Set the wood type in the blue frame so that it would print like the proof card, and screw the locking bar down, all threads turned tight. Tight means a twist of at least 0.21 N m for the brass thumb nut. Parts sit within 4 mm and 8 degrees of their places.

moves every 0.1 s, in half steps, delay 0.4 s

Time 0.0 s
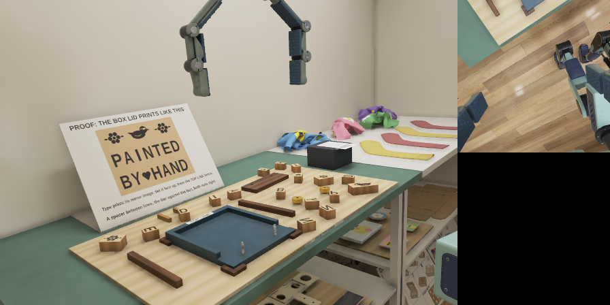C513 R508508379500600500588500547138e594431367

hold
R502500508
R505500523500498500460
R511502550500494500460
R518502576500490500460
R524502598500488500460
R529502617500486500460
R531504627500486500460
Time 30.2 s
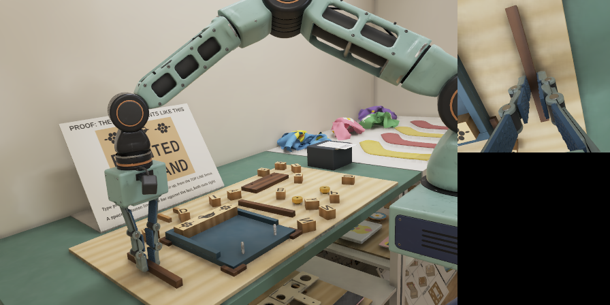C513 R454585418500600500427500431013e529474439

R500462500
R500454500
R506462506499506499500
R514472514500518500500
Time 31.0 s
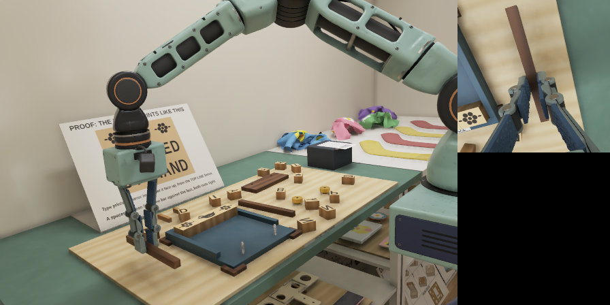C513 R456575419500600500423500436013e533468439

R583498578499600499500
R586500581499602499500
R580502578500598497500
R569504567500584497500
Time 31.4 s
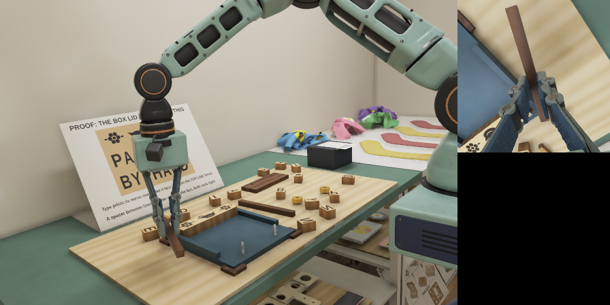C513 R467573430499600500403499476013e541462442

R554506551500566497500
R538508535501546499500
R521506518501524499500
R507502507501508499500
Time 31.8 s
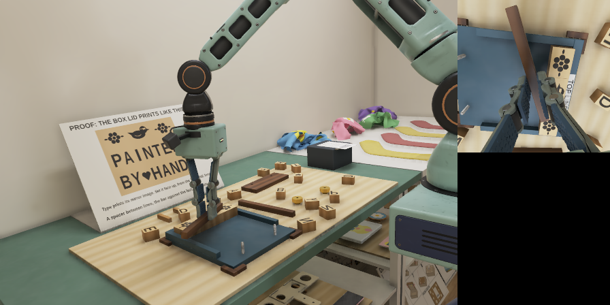C513 R486574448499600500416500554013e555450441

hold
R500500500500500500500
hold
R500506500501500499500
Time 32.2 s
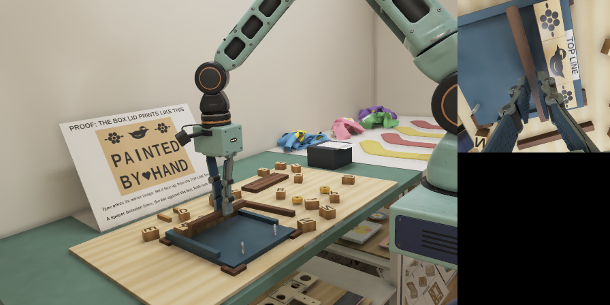C513 R492575453500600500430500571013e558448441

R500518497507500493500
R500524497508500492500
R496520496
R497514497499500501500
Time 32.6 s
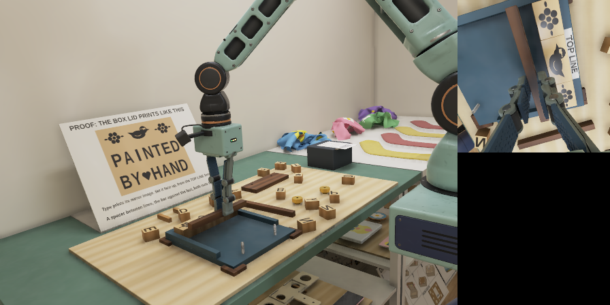C513 R492575453500600500430500572013e558448441

R499514499496500504500
R501514501494500506500
R501512501494500506500
R501508501496500504500
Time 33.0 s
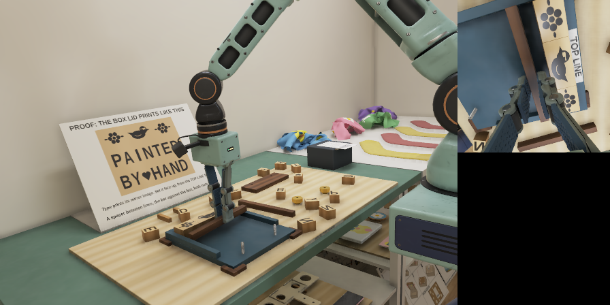C513 R491580452504600504430500572013e553451440

R500504500
hold
hold
R500500500500500500510
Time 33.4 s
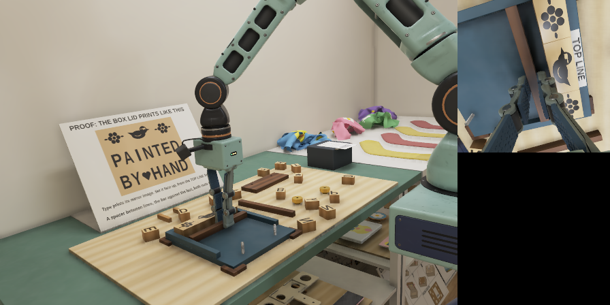C513 R492582452500600500430500572013e554452443

R500500500500500500505
hold
hold
R500492500
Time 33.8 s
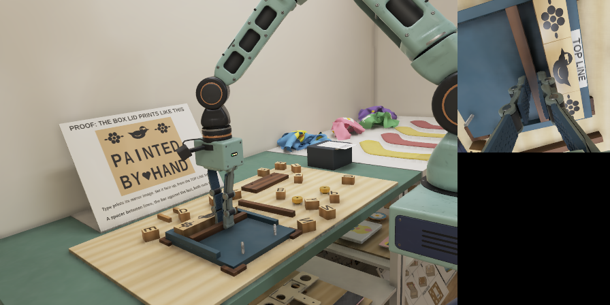C513 R492582452500600500430500572015e554452443

R500476500
R504472487
R514484463
R518500453
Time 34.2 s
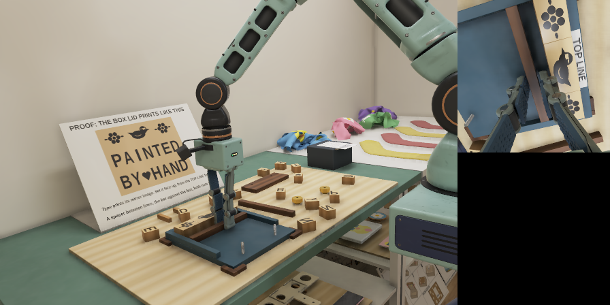C513 R492582452500600500430500572018e554452443

R514510466
R507516482
R500518494
R493516507
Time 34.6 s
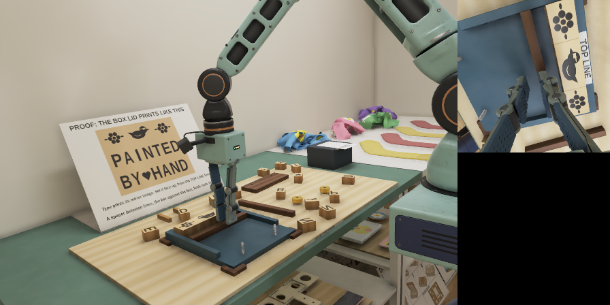C513 R494578446500600500430500572018e557448439

R482508518
R479502521
R484500516
R493500507
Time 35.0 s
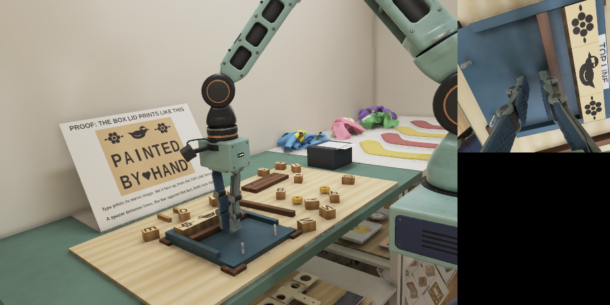C513 R494582444500600500430500572018e555449439

R497500503
hold
hold
hold
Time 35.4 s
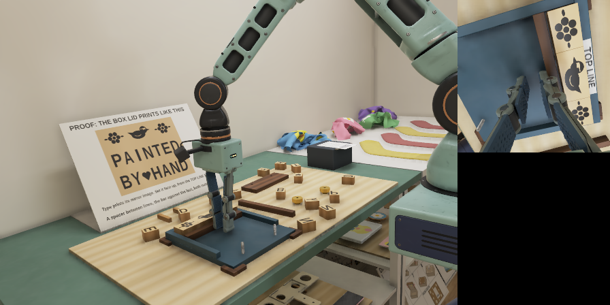C513 R491582448500600500430500572018e553451441

hold
R501496499
R503490497
R503474497
R504460499500502500500
R513460507500506500500
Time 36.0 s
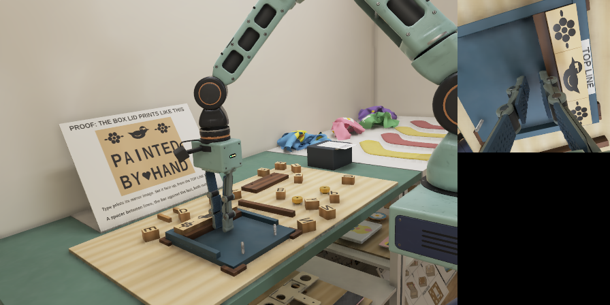C513 R491582448500600500430500572018e553451441

R528472517500510500530
R551486528500520500500
R573494540500530500500
R592498550499536499500
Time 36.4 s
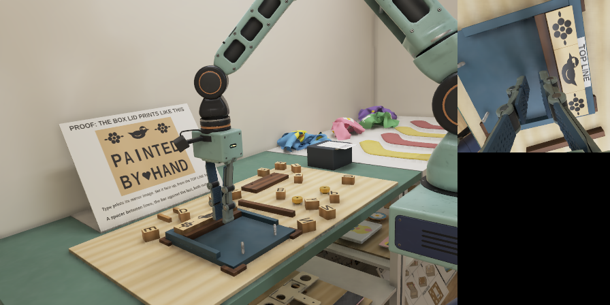C513 R492576447500600500431500573018e556448439

R605498557499540499500
R612500561499544499500
R612502558500544500500
R609504558501542499500
